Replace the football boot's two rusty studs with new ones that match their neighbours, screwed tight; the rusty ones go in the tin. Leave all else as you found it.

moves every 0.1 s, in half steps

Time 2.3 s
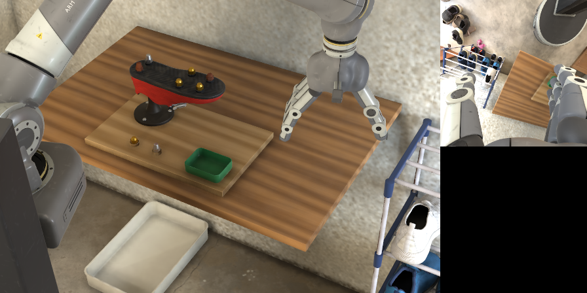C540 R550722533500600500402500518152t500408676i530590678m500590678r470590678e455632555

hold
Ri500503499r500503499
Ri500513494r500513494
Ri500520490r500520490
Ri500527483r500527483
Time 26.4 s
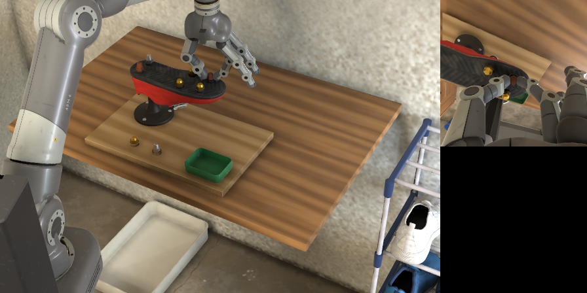C540 R487755631500600499599500490011t500481675i530606671m500515677r470606670e424673557

R501498504502398499500t500513495i500493504m500478490r500493504
R501498502501408502500t500506498i500499500m500491497r500499500
R501498502501426502500t500500499i500505497m500501500r500505497
R501500504500456500500t500499500m500502500
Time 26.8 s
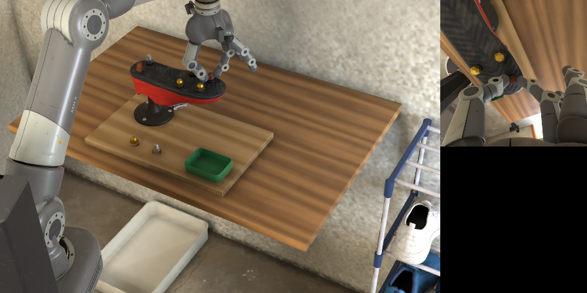C540 R488755632500600500586500551014t500479675i530605671m500516678r470606671e428672554

R499500503500484500500t500498500m500503500
Rt500498499m500503499
Rm500502500
R501500497500504500500m500502500
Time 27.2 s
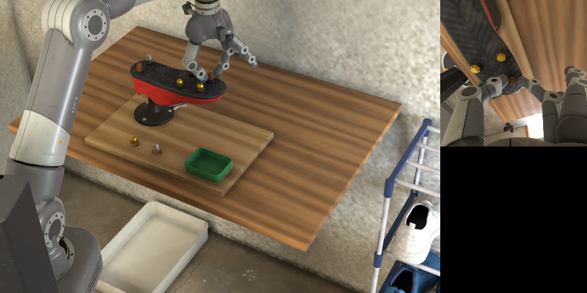C540 R487755632500600500584500554019t500477675i530607670m500519677r470608670e429672554

R501500497500524500500i500501499m500502500r500501499
R502500499500552500500t500499501i500509494m500503501r500509494
R500500500500578500500i500513491m500503501r500513491
R500500500500594500500t500499501i500513490r500512491
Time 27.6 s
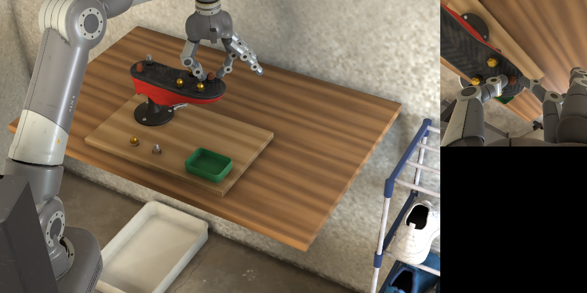C540 R488755632500600500599500510023t500476675i530617663m500522678r470618663e427673555

R499500498500600500500t500499501i500508493r500508493
R499500498500602500500i500505495m500501500
R499500498500604500500r500503497
R500500500500608500500t500501500i500502498m500499500r500502498
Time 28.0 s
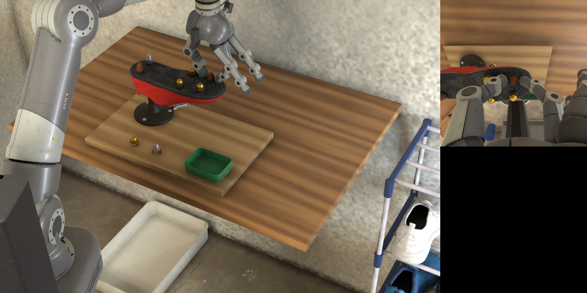C540 R488755632500600500577500436025t500475676i530623658m500523678r470624658e423674558

R498500501500608500500t500505500m500495500
R498500501500608500500
R499500498499596498500t500505500m500495500
R500500500500578500500t500503499m500496499r500500501e477514521
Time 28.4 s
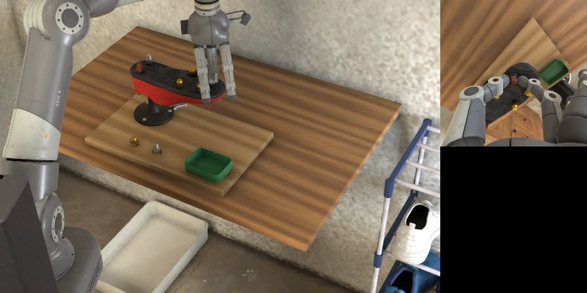C540 R488755631500600500510500400016t500479676i530624657m500519678r470624657e418676562

R500500500500532500500t500510496i500497503m500484493r500496503
R500500500500474500500t500517492i500494505m500474487r500493506
R500498500500430500500t500516493i500492506m500474488r500492506
R500498500500404500500i500492506r500492506
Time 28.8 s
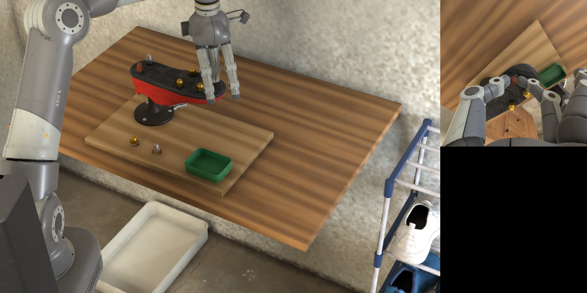C540 R487755631500600500535500406011t500482675i530617662m500516677r470617663e418676562

R500498500500394500500i500492506r500492506
R503498501500392500500i500492505r500492505
R503498501500394500500i500492505r500492505
R503498501500396500500i500492505r500492505
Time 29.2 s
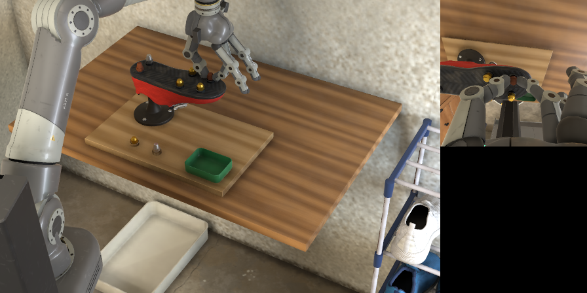C540 R487755632500600500593500463011t500482675i530608669m500516677r470608669e423674558

R503498501500396500500i500493504m500476489r500492505
R503498501500398500500i500493504r500492504
R503498501502404499500t500509497i500498501m500487495r500498501
R503498501502418499500t500501500i500503498m500499500r500504498
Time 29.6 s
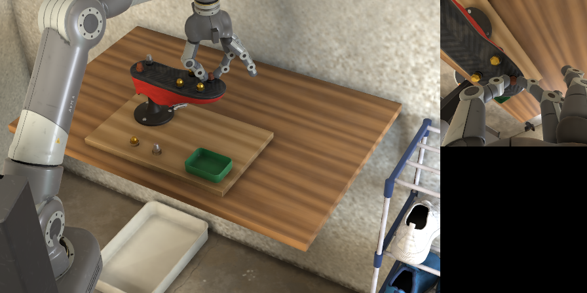C540 R487755632500600500593500537012t500481675i530602672m500516677r470601673e427672555

R503498501500456500500t500499500i500505497m500502500r500506497
R503500501500514500500t500498500m500503500
R502500499500562500500t500498499i500502499m500503499
R499500498500590500500m500503500
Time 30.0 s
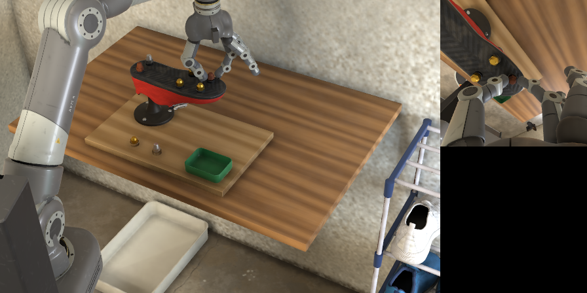C540 R488755632500600500598500519018t500477675i530606670m500519677r470606671e427672555

R500500500500602500500t500499499
R500500500500602500500
R500500500500604500500
R499502498500606500500i500502499m500501500r500503498
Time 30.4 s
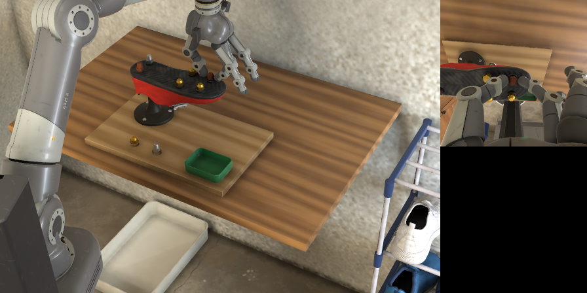C540 R488755632500600500581500442020t500477675i530607670m500520677r470606670e423674558

R497500499500606500500t500502501i500518487m500498501r500519486
R497500499500608500500
R500500500500602500500t500503501m500497501r500513490
R500500500500586500500t500504500m500497500
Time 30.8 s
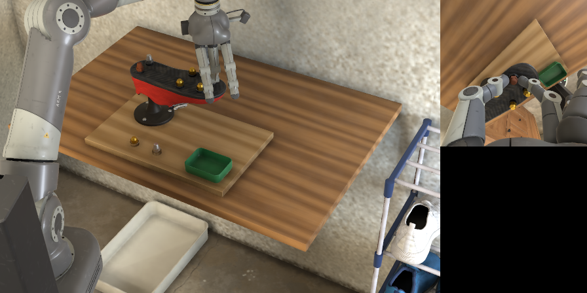C540 R488755631500600500516500401017t500479676i530624657m500519678r470624657e418676562

R500500500500556500500t500501500i500501499m500497499
R498500501500498500500t500509496i500497503m500483493r500496504
R500500500500446500500t500517492i500494505m500471486r500493506
R502500499500412500500i500492506r500493506
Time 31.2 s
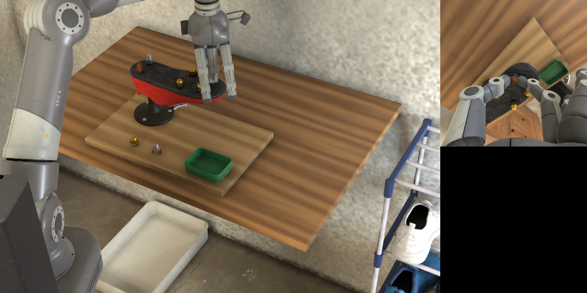C540 R487755631500600500528500404011t500482674i530620660m500516677r470620661e418676562

R503498501500396500500i500492506r500492506
R503498501500392500500t500515494i500492506m500475488r500492506
R503498501500392500500i500492505r500492506
R503498501500394500500i500492505m500476489r500492505
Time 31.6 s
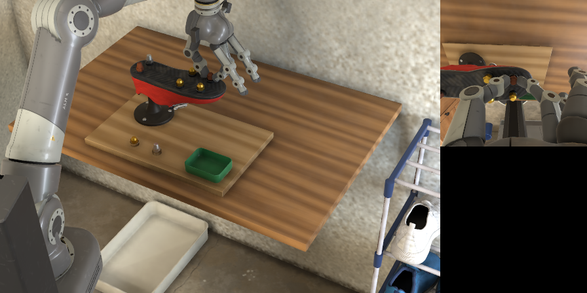C540 R487755632500600499590500456011t500482674i530610668m500516677r470611668e423674558

R503498501502396499500i500492505r500492505
R501498502502398499500t500514494i500493504r500493504
R501498502500400500500t500511496i500496502m500482493
R501498504500412500500t500504499i500502499m500494498r500501499
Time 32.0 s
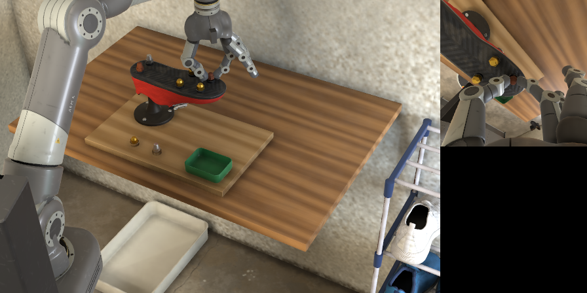C540 R487755632500600500595500531011t500481675i530603672m500515677r470603673e427672555

R503498501500436500500t500499500i500505497m500501500r500504498
R501500502500490500500t500499500m500502500
R501500502500544500500t500498499m500503499
R500500500500580500500t500498499m500503500
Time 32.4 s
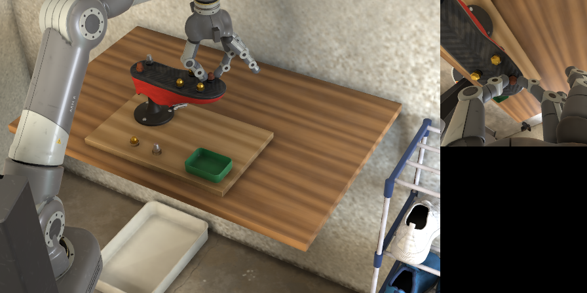C540 R488754632500600500597500526017t500478675i530608669m500518677r470607670e428672555

R501500497500598500500m500503500
R499500498500604500500
R500500500500604500500t500499500
R500502500500604500500i500503498m500502500r500503498
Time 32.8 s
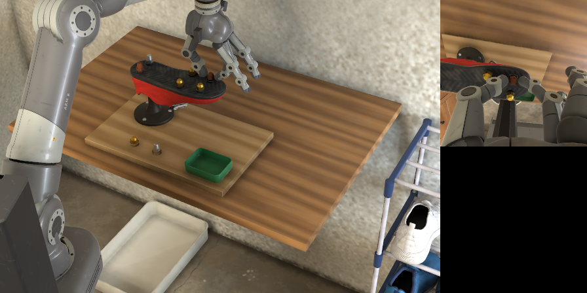C540 R488754632500600500586500449021t500476675i530608669m500520677r470607670e424673558

R499500498500606500500t500499501i500517488m500499501r500517486
R497500499500606500500t500502501m500497501
R498500501500606500500
R500500500500594500500t500503501m500496500r500505496
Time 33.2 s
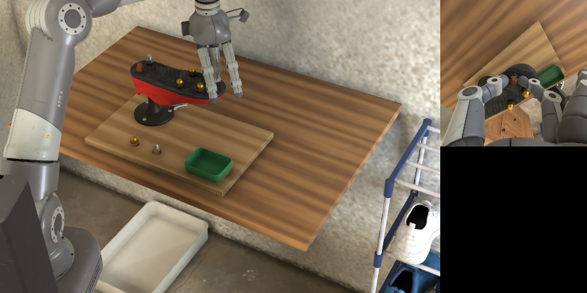C540 R488755631500600500522500402018t500478675i530624657m500519679r470623657e419676561

R498500501500574500500t500504501m500499500
R498500501500522500500t500501500m500497499
R500500500500464500500t500504498i500497502m500490496r500497503
R504500499500422500500t500508496i500493506m500483493r500493506
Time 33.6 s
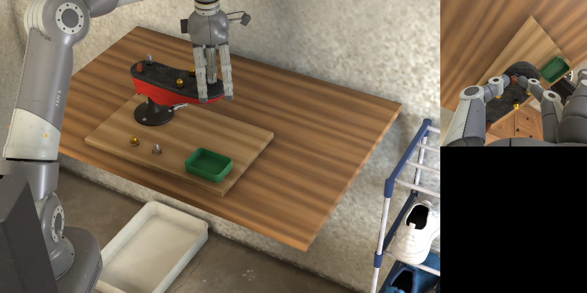C540 R487755631500600500521500402014t500480675i530622659m500517678r470623658e418676562

R502500499500400500500t500510496i500492506m500481492r500493506
R503498501500392500500t500511496i500492506m500481492r500492506
R503498501502392499500i500492506m500481492r500492506
R501498504502394499500t500512495i500492505m500480491r500492506
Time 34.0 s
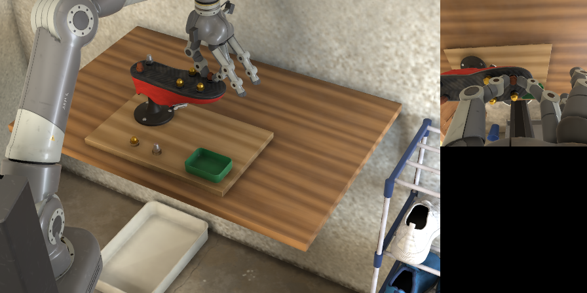C540 R488755631500600500586500449011t500481675i530613666m500515677r470614666e423674558

R501498504500396500500i500492505m500481492r500492505
R501498504500396500500i500492505r500492505
R501498504500398500500t500511496i500492504m500482493r500492505
R501498502500408500500t500505498i500499501m500491497r500499501
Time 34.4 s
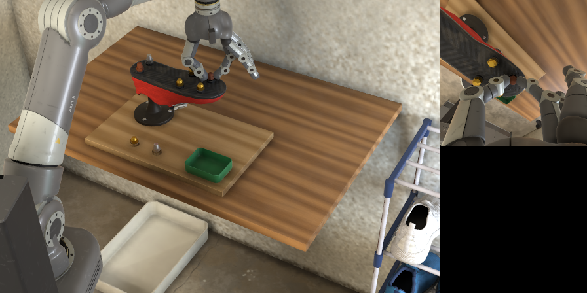C540 R488755632500600499597500524011t500480675i530603672m500515678r470604672e427672555

R501498502500422500500t500500499i500505497m500501500r500505497
R501498502501448502500t500499500m500502500
R501498502501478502500t500498500m500503500
Rt500497500m500504500
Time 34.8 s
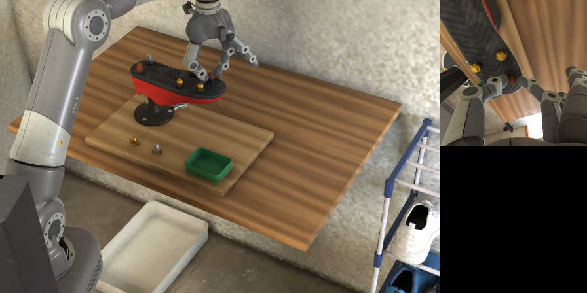C540 R488754632500600500584500554017t500477676i530608669m500518678r470609669e429672554

hold
hold
R500502500500520500500i500505497m500503500r500504497
R499502498500548500500i500510493r500509493
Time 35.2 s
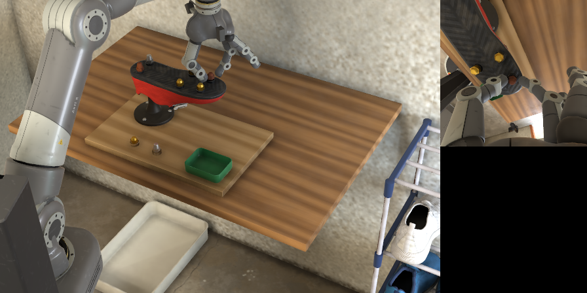C540 R488754632500600500587500549022t500475675i530610668m500521678r470611668e429672554

R499500498500572500500i500511492m500502500r500511492
R499498498500590500500i500509493r500510493
R499500498500600500500t500499500i500507495m500501500r500506495
R500500500500604500500
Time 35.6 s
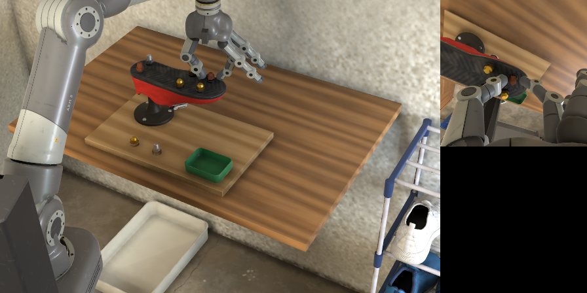C540 R488755631499600500597501475025t500475675i530624658m500523678r470622660e426673556

R500500500500604500500i500502498r500503497
R499500498499606498500e471510521
R499500498499606498500t500504500m500495500r500503497
R498500501500606500500i500503497
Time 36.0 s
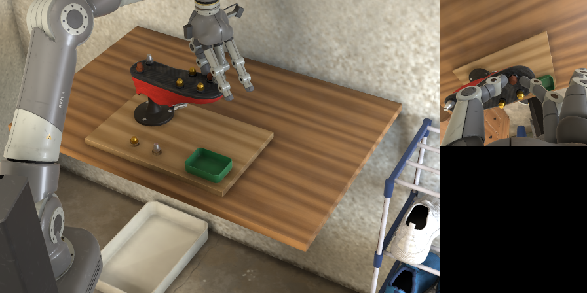C540 R488754631500600500547500412022t500476675i530620661m500521678r470621660e420675560

R500500500500600500500t500504500m500495500
R500500500500584500500t500504500m500496500
R497500499500546500500t500503499i500504496m500494498
R500500500500486500500t500512495i500501499m500480491r500501499
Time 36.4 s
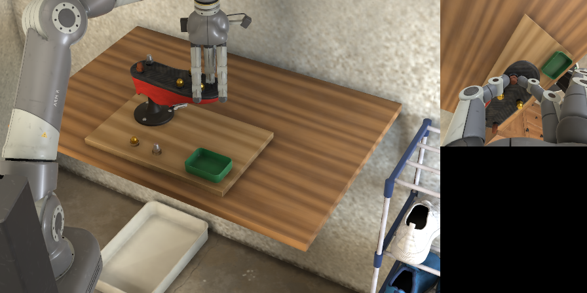C540 R487755631500600500502500400014t500480675i530620661m500517678r470621661e416677563

R502500499500436500500t500519491i500497502m500469484r500497503
R502498499500408500500t500518492i500494504m500471485r500493505
R501498502500396500500i500494504m500472487r500492506
R501498502500392500500i500497502m500473487r500492506
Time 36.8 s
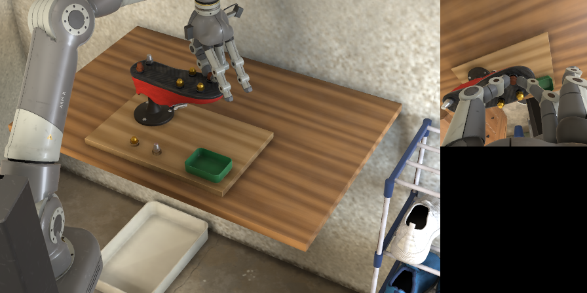C540 R488755631500600500567500426011t500481674i530607671m500515677r470613667e420675560

R501498502500392500500t500517493r500492505
R501498502500394500500i500502499m500474488r500495503
R501498502500398500500t500516494m500475488r500497502
R501498502500398500500r500495503
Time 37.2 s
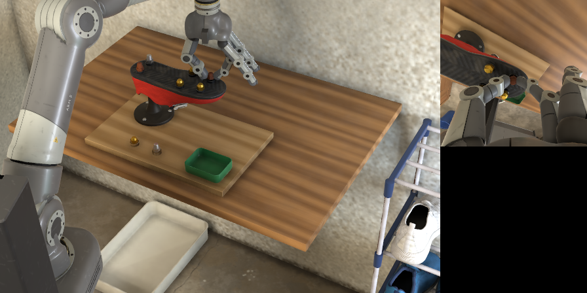C540 R488755632500600500600500498011t500481675i530608671m500515677r470607671e425673556

R501498502501402502500t500510496i500501500m500484493r500496502
R501498502501414502500t500503499i500499501m500496499r500500499
R501498502500444500500t500499500i500498501m500501500r500503498
R500500500500502500500t500498500m500503500
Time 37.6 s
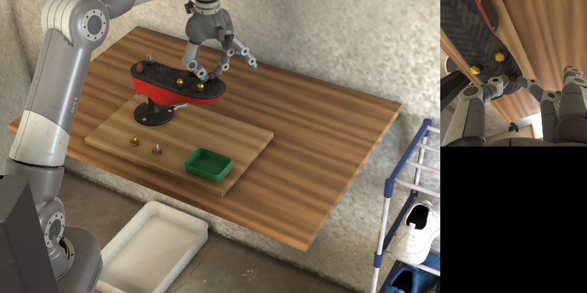C540 R488754632500600500588500548015t500479675i530606672m500516678r470605671e429672554

R500500500500554500500t500498499m500504499r500502499
R500500500500586500500m500503500
R499500498500600500500t500499499i500499501
R499500498500604500500t500499500
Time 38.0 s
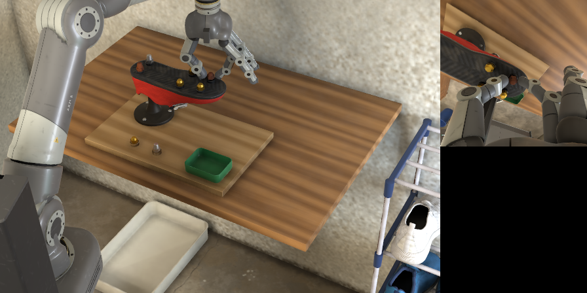C540 R488754632500600500599500483019t500477674i530606671m500519677r470606671e426673556

R499502498500604500500i500500501
R500502500500602500500i500506496m500502500r500506496
R499500498500602500500t500500502i500520485m500498501r500518486
R499498498500604500500t500502502m500497501r500517487
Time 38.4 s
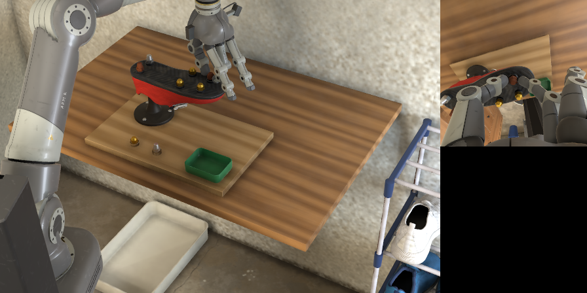C540 R488754631500600500556500417020t500476675i530616665m500519678r470617663e421674559

R500500500500604500500t500503501
R498502501500592500500t500505500m500497500
R498500501500570500500t500506497i500502498m500490496r500499501
R500498500499516498500t500512495i500497502m500479491r500493506
